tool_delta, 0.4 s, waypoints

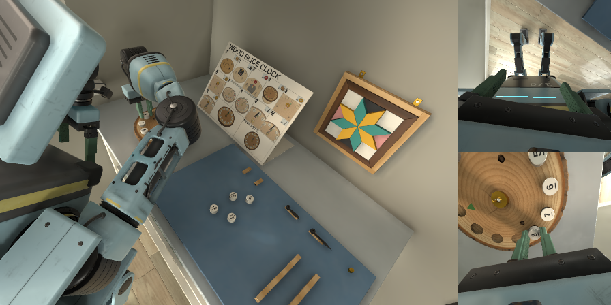R -248 556 685, 0 100 0, -78 0 -63, 23. L -329 448 392, -16 93 -34, 80 -8 -59, 110. Base. Camera 624, 9 73 68, 99 -12 0

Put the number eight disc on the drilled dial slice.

R501500506500500500477 L500500500 B500500500
